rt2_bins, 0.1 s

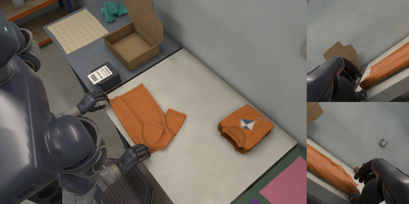R 260 -113 31, 76 0 -65, 65 0 76, 31, tips 15 23 124, 21 69 125, 4 69 125, -12 69 122, -28 72 109. L 262 224 31, 77 0 -64, -64 0 -77, 30, tips 15 -24 124, 21 -69 125, 4 -69 125, -12 -70 122, -28 -72 109. Base. Camera 126 -515 1046, 27 48 -83, 80 -60 -8

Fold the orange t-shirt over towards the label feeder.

0 123 128 131 128 132 128 162 128 128 128 128 128 128 128 128 128 128 128 128 128 128 128 123 129 130 128 131 128 175 128 128 128 128 128 128 128 128 128 128 128 128 128 128 128 128 128 128
